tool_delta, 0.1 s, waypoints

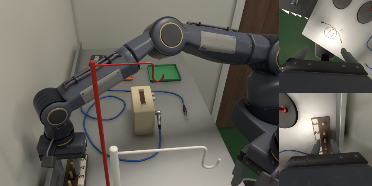R -192 577 424, 0 100 0, -100 0 -9, 34. L 219 414 233, 0 100 0, -59 0 81, 110. Base. Camera 623, 0 60 80, 100 0 0

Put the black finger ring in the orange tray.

R499501511500500501500 L500500500500500500500 B500500501
